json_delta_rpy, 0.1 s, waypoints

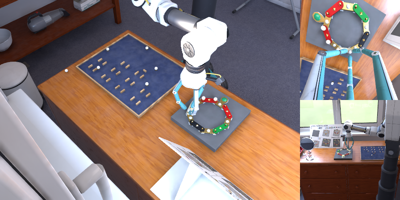R 509 -378 56, 0 0 -100, 27 -96 0, 19, tips 0 -16 199, 14 8 199, -14 8 200. Base. Camera 998 -736 837, -58 24 -78, 42 91 -3

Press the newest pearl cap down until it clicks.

{"arm": {"position": {"x": 0.5, "y": 0.5, "z": 3.7}, "rotation": {"roll": 0.0, "pitch": -0.1, "yaw": 0.0}, "thumb": {"thumb_x": 0.0, "thumb_y": 1.7, "thumb_z": 0.0}, "index": {"index_x": 0.3, "index_y": -0.5, "index_z": 0.0}, "middle": {"middle_x": 0.1, "middle_y": -0.2, "middle_z": 0.0}}, "base": {"forward": 0.0, "left": -0.7, "turn_left": -0.1}}
